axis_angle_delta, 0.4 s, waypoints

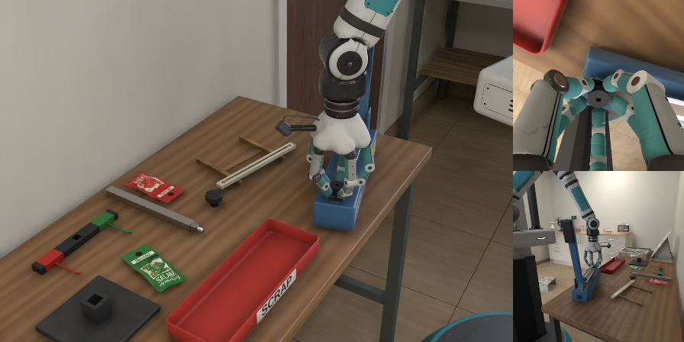R 302 386 89, 0 0 -100, -7 -100 0, 30, tips 0 -22 147, 22 -7 147, 14 18 147, -14 20 146, -22 -7 147. Base. Camera -346 1079 731, 66 -52 -54, -63 -78 -3

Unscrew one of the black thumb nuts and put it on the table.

position: 0.0 0.0 0.0; rotation: -0.01 0.00 -1.00 8.5; gripper: 0.9; thumb: 0.0 0.5 -0.2; index: -0.6 0.2 -0.2; middle: -0.4 -0.6 -0.2; ring: 0.4 -0.5 -0.2; little: 0.6 0.2 -0.2
base: 0.0 0.0 0.0
